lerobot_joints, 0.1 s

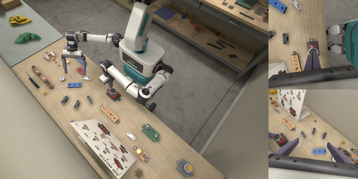R joints 72 63 -32 112 -88 97 10, 480 -272 222, 47 34 -82, 58 -81 0, 128. L joints 106 7 -82 97 -73 97 0, 351 -40 134, 0 0 -100, -100 5 0, 2. Torso joints 286. Base. Camera 700 456 1151, -38 -29 -88, -65 76 3
{"right_j1.pos": 72.5, "right_j2.pos": 62.8, "right_j3.pos": -32.1, "right_j4.pos": 112.1, "right_j5.pos": -88.1, "right_j6.pos": 97.4, "right_j7.pos": 10.0, "right_grip.pos": 100, "left_j1.pos": 106.2, "left_j2.pos": 6.8, "left_j3.pos": -82.3, "left_j4.pos": 97.3, "left_j5.pos": -72.5, "left_j6.pos": 97.0, "left_j7.pos": -0.1, "left_grip.pos": 1, "t1.pos": 286.0, "forward.pos": 0.0, "left.pos": 0.0, "turn_left.pos": 0.0}

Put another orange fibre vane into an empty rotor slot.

{"right_j1.pos": 72.5, "right_j2.pos": 62.8, "right_j3.pos": -32.1, "right_j4.pos": 112.1, "right_j5.pos": -88.1, "right_j6.pos": 97.4, "right_j7.pos": 10.0, "right_grip.pos": 100, "left_j1.pos": 105.9, "left_j2.pos": 6.6, "left_j3.pos": -82.4, "left_j4.pos": 97.2, "left_j5.pos": -72.8, "left_j6.pos": 96.9, "left_j7.pos": -0.9, "left_grip.pos": 0, "t1.pos": 286.0, "forward.pos": 0.0, "left.pos": 0.0, "turn_left.pos": 0.0}
